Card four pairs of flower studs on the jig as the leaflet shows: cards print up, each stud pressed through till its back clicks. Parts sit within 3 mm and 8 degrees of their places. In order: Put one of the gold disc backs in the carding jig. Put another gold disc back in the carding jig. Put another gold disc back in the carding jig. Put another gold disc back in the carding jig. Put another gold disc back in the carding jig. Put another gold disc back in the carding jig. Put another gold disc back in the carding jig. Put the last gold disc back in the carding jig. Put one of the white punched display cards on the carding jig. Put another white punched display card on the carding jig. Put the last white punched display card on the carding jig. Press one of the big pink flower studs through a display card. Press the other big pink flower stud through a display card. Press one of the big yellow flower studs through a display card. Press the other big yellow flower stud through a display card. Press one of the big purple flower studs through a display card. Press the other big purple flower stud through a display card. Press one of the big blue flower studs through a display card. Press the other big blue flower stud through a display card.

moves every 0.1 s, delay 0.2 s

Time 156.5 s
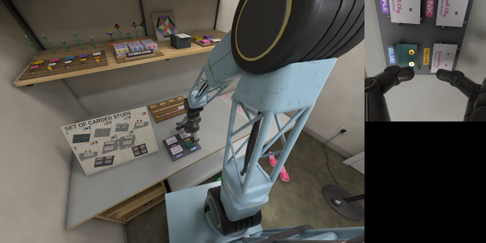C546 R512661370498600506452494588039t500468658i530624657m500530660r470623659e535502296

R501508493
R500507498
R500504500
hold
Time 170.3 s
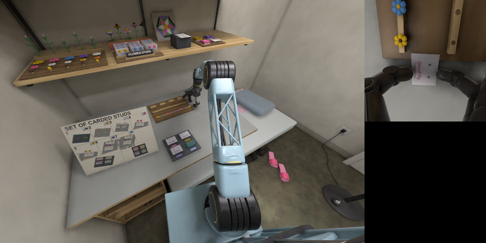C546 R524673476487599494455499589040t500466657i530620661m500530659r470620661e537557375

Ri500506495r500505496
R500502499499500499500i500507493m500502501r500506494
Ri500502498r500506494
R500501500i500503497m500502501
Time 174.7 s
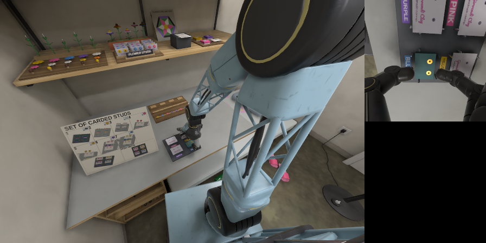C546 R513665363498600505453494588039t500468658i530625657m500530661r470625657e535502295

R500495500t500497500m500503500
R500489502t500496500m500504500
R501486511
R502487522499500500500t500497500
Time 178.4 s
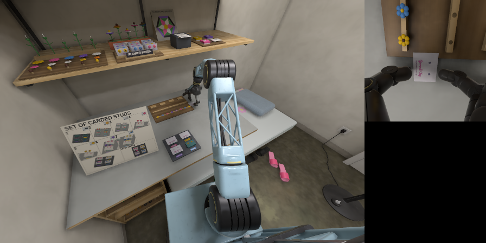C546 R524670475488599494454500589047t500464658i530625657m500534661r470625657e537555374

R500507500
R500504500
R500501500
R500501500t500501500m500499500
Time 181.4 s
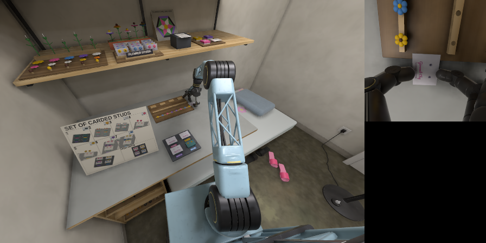C546 R524673476487599494453499588037t500469658i530618663m500530660r470619662e537557375

Rr500502498
R500498500i500501499
R500497500r500503497
R500495500i500502498
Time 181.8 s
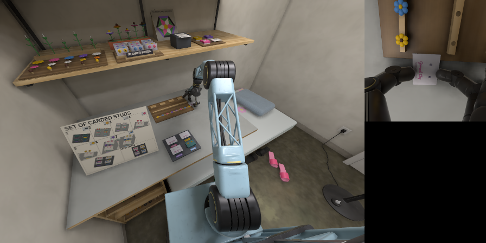C546 R524673476488599494453499588037t500469658i530618663m500529660r470618663e537557374

R500494500i500502498r500505496
R500494500i500502498
Ri500502499
Rr500503497
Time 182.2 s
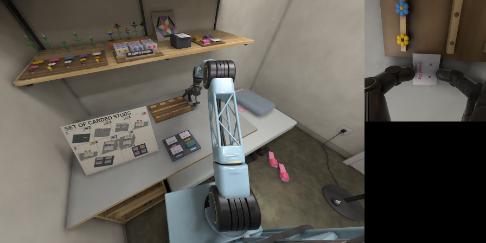C546 R524671476488599494453500588036t500469658i530619661m500529660r470617664e537556374

R500500500
Ri500500499
Ri500501499
R500498500
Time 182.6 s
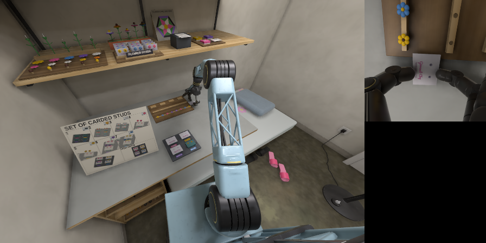C546 R524670476488599494453500588036t500469658i530621660m500529660r470619662e537556374

R500496500i500501500
R500493500
R500492500i500499500r500505496
R500490500i500501499
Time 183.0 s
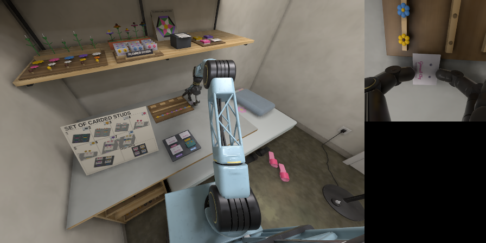C546 R524669476488599494453500588036t500469658i530623659m500529660r470618663e537555374

R500488499
R500484493
R499481484i500503497
R497484470501500499500
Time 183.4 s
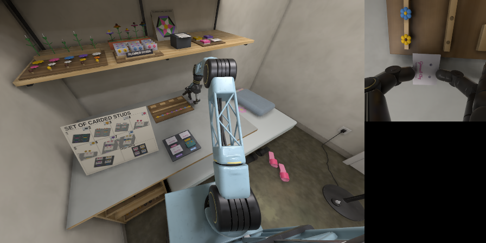C546 R524665476488599494453500588036t500469658i530620661m500529660r470622660e537554372

R496490458
R496493450501500498500
R496495448501501498500
R495496447501501499500
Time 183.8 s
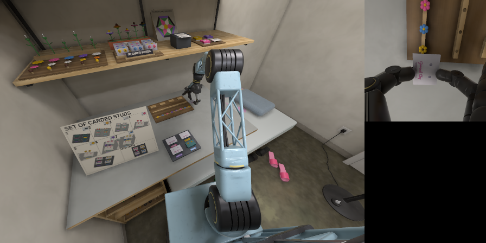C546 R523659461489599495453499588036t500469658i530619662m500529660r470622659e536537359

R496497447501500499500
R496497447501500498500
R495497447501500498500t500499500
R495497447
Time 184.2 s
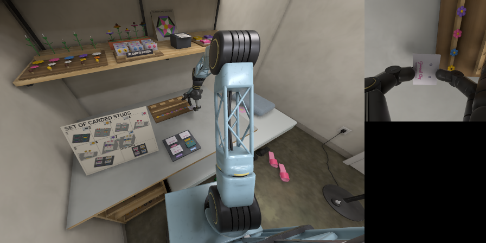C546 R521657438491600498453497588036t500469658i530618663m500529660r470622659e535523342

R496498447500500499500
R495500447501500498500
R495501447
R495502447500500499500
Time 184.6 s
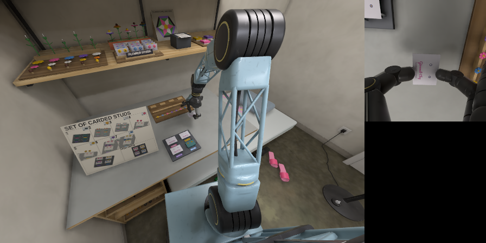C546 R519657419493600500453496588037t500469658i530618663m500529660r470622659e534515329

R496502447500500499500
R495502447501500498500
R495502448
R495503449500500499500
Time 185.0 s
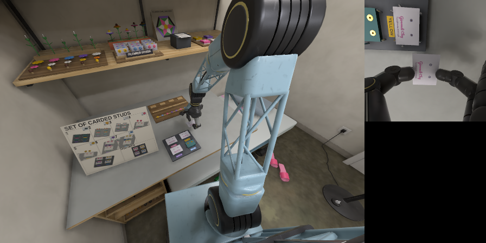C546 R516658396495600502453496588037t500469658i530618663m500529660r470622659e534507313

R496503451500500499500
R496504458501500499500
R497507467
R498510479499500499500
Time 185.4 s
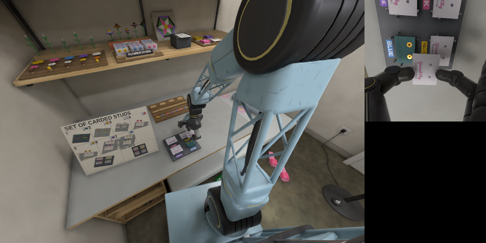C546 R514659371497600505453494588037t500468658i530618663m500529660r470622659e535502294

R499512489499500499500
R500511497
R500507499
R500503500
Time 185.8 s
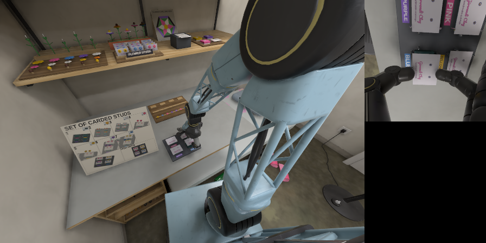C546 R513663364498600505453495588037t500468658i530618663m500529660r470622659e535502293

R500501500
hold
hold
R500501500
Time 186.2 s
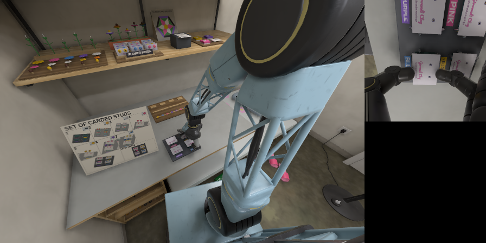C546 R513665363498600505453495588037t500468658i530618663m500529660r470622659e534502295

R501503500501500501500
R501504500
R501504499501500501500
R500504499
R500504500
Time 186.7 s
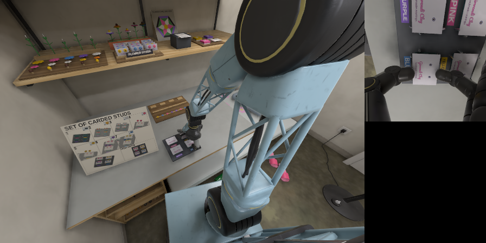C546 R513666363497600506453494588037t500468658i530618663m500529660r470622659e534502296

R500503500
R500503500
hold
Rt500501500
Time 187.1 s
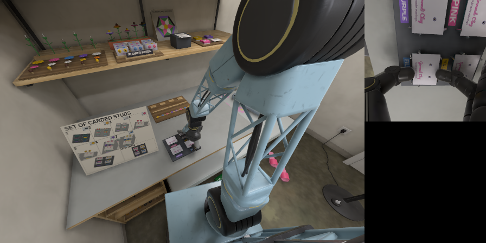C546 R513668363497600506453493588037t500468658i530618663m500529660r470622659e534503297

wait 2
Ri500503497m500501500
Rt500498500m500502500r500502498
Rt500495500m500505500
Rt500494500i500504497m500505500r500503497
hold
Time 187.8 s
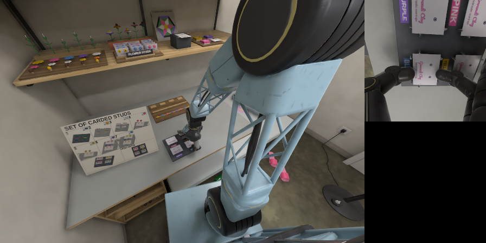C546 R513668363497600506453493588038t500468658i530617664m500530660r470622659e534503297

hold
Rt500499500i500505496r500504496
Ri500505496
Ri500504496
